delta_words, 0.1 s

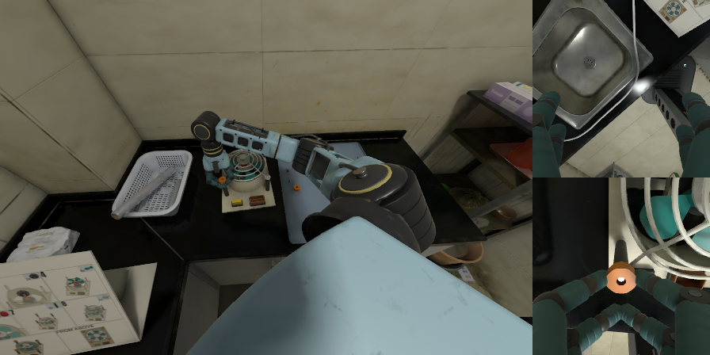R -159 524 396, 3 99 -15, 98 0 21, 19, tips 18 -18 130, 19 18 131, -19 5 127, -19 -6 126. L -395 269 -247, 0 100 0, 67 0 74, 112, tips 19 66 131, 19 -66 131, -19 -66 131, -19 66 131. Base. Head -48 51. Camera 638, 0 78 62, 100 0 0

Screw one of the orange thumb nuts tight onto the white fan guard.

R right 0 cw 1 close 15t500520492i500470485m500484490r500517490 L right 0 tipaway 0 B500500500
